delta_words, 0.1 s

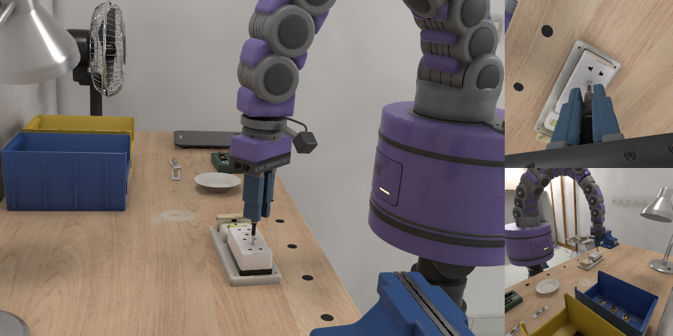R 27 330 847, -1 100 0, -60 -1 -80, 14. Base. Camera 443, 2 29 96, 100 -6 0

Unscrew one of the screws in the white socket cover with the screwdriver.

R right 1 down 5 away 1 ccw 29 tipright 1 close 9 B500500500
